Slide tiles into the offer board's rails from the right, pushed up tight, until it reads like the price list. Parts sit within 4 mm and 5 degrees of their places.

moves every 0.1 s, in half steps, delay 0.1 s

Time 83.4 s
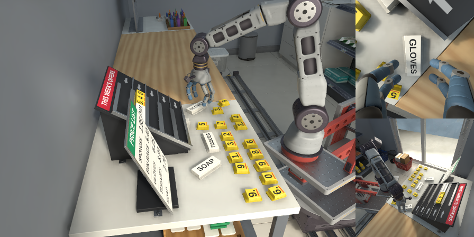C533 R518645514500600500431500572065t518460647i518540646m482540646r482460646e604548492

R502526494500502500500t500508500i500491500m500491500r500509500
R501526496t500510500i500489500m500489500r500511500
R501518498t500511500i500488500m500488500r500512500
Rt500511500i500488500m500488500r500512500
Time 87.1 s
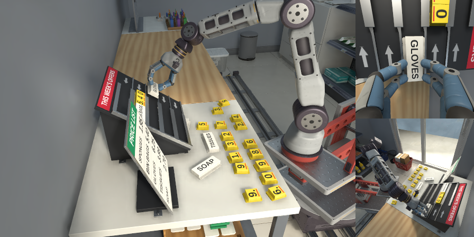C533 R471621506437575481425435493026t518478646i518520645m482524646r482477646e599550494

R491512498
R493510496t500505498i500494498m500486495r500511497
R495512493
R496510486
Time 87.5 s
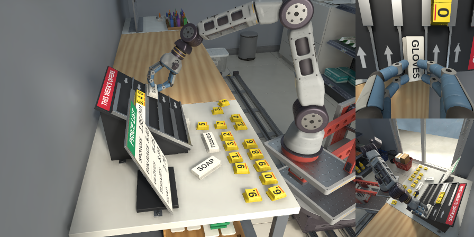C533 R470622506437575481425435492015t518480645i518511643m482522645r482480645e598550494

R498510475
R500508463m500487497r500512496
R502508452
R502508443
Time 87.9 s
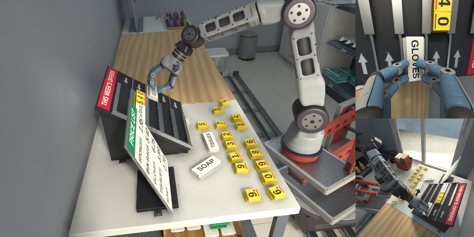C533 R471622501436575481425434492013t518482644i518510642m482522645r482479645e599550493

R502508443
R501508450
R499508470
R498508487
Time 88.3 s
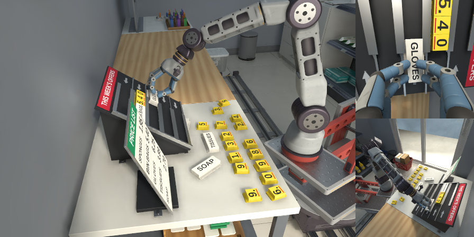C533 R472622491436575482425434493010t518484643i518510642m482521645r482479645e601549490

hold
hold
R497508495t500501500m500488497r500512496
R497506492t500495501i500507502m500495499r500505498
Rt500484503i500520504m500509502r500491501
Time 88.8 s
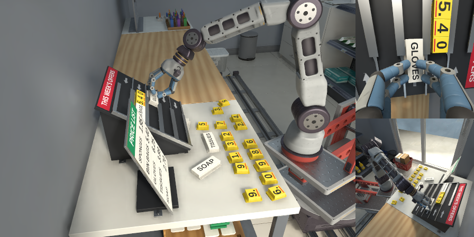C533 R472622490436575482425434493010t518484644i518510642m482521645r482479645e602549489

Rt500477503i500529504m500518502r500482501
Rt500481502i500524503m500521503r500481501
R503500497m500516501r500487500
R517486493i500506500m500506500
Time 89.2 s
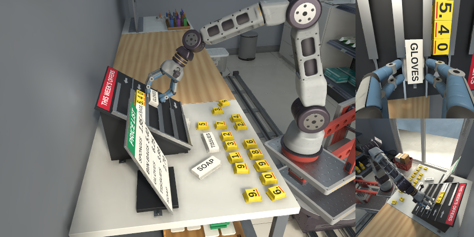C533 R471623489437575481425435493055t518463647i518535647m482535647r482465646e601549489

R533476486501500498500r500499500
R553478464507500495500
R570490439511500494500
R577502421514500491500
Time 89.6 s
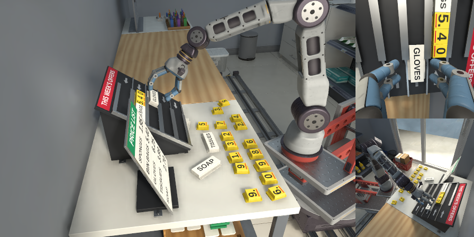C533 R478619486438577483423436492065t518460647i518540647m482541647r482459646e608547488

R576512415515502489500
R573518413516502488500
R573518413517500486500
R572520414519500485500
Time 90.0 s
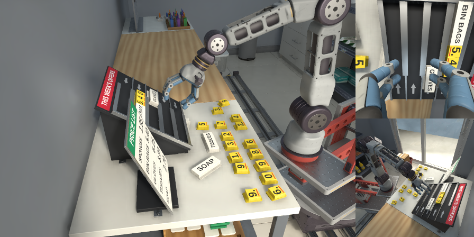C533 R494621469443582492419443486065t518460647i518541647m482541647r482460647e620545484

R572518414519500485500
R572520414519500485500
R573518413519500485500
R572520411520500483500
